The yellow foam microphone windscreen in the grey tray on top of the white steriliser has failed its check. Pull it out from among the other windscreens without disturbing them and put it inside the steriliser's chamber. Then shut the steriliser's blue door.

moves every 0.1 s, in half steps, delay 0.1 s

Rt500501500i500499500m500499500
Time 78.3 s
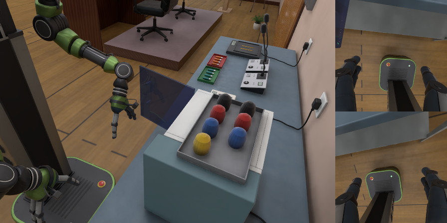C540 R424671339516599505454512412126t500425646i512574647m488574647e355581380 L461671431511599488460493409126t500575645i512426647m488426647e388580477

R506490502499500498500t500509500i500491500m500491500
R518476501497498495500t500512500i500488500m500488500
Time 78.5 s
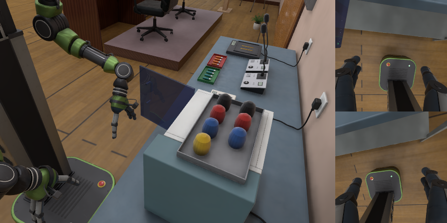C540 R424671339516599505454512412126t500426646i512573647m488573647e355581379 L461671431511599488460493409126t500575645i512426647m488426647e388580477

R536454504496494493500t500511499i500489499m500489499
R553434503495492488500t500510499i500490499m500490499 L498498501
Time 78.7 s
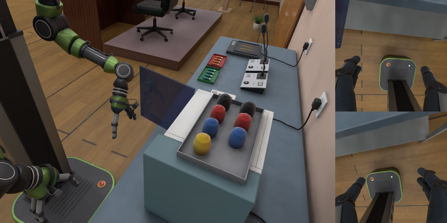C540 R426668339518598504454512412111t500435646i512563647m488563647e355581380 L461671431510599488460493409126t500575645i512426647m488426647e388580477

R567418504494492486500t500511500i500489500m500489500
R576410505492490483500t500512500i500488500m500488500
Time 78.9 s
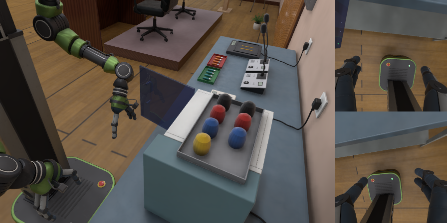C540 R431662339521598503457512410099t500441645i512557646m488557646e354581379 L461671431510599488460493409126t500575645i512426647m488426647e388580477

R579404506492490483500t500512500i500488500m500488500
R579404506492490483500t500512500i500488500m500488500
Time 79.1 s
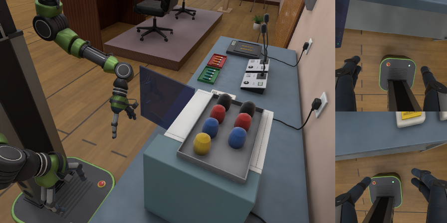C540 R438655340525597501460511409084t500449645i512550647m488550647e354581379 L461671431510599488460493409126t500575645i512426647m488426647e388580477

R579402506493490481500t500505500i500496500m500496500
R580402504491490481500t500516498i500488499m500488499
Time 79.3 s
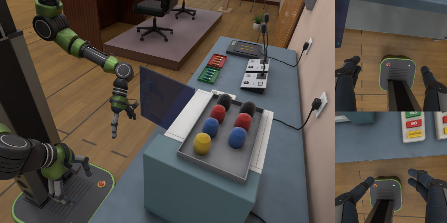C540 R445646340530595499463511408070t500456645i512543647m488543647e354582377 L461671431510599488460493409126t500575645i512426647m488426647e388580477

R580402504491488481500t500505500i500496500m500496500
R579404506493490481500t500515498i500488499m500488499
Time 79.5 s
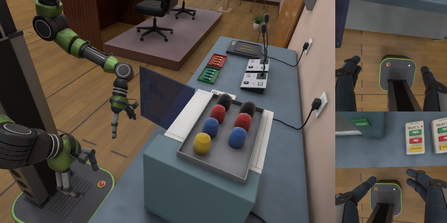C540 R452638340535594498467510406058t500463645i512538646m488538646e356582375 L461671431510599488460493409126t500575645i512426647m488426647e388580477

R579402506493490481500t500495501i500503501m500503501
R579404506492490483500
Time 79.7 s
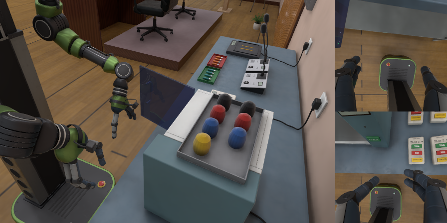C540 R459630341540592497470510405049t500468644i512534646m488534646e358582373 L461671431510599488460493409126t500575645i512426647m488426647e388580477

R582404504490488483500t500491501
R584406503490488483500
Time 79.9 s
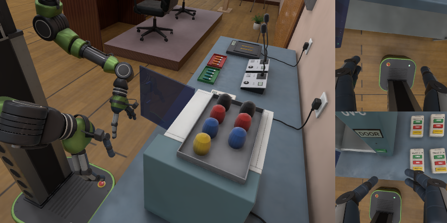C540 R466621341545589496474508404060t500461646i512538647m488538647e362582371 L461671431510599488460493409126t500575645i512426647m488426647e388580477

R585408501493490481500
R585412501493490481500
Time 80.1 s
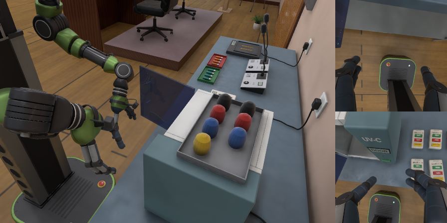C540 R474613341549587495477507403063t500459646i512540647m488540647e366582368 L461671431510599488460493409126t500575645i512426647m488426647e388580477

R583416501492490483500
R583420501492490483500
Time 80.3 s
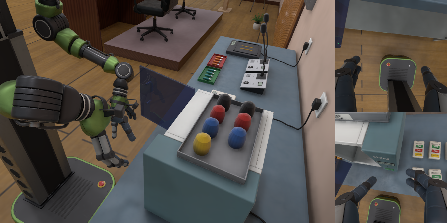C540 R482606341554584494480506402063t500459646i512540647m488540647e372582365 L461671431510599488460493409126t500575645i512426647m488426647e388580477

R585424499492490483500
R585426499492490483500
